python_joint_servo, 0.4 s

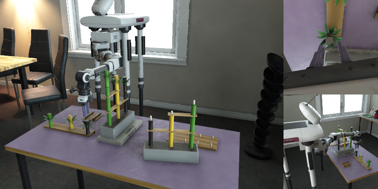R joints -57 92 93 61 86 88 66, 828 288 152, -1 0 -100, -94 -33 1, 35. Torso joints 684. Base. Camera 1865 1186 761, -84 -42 -35, -45 89 -1
arm.servo_j([-0.987, 1.608, 1.630, 1.066, 1.507, 1.543, 1.156])
arm.gripper.move(0.035)
torso.move(0.684)
base.move(0.000, 0.000, 0.000)

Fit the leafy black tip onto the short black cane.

arm.servo_j([-0.988, 1.600, 1.634, 1.067, 1.514, 1.531, 1.156])
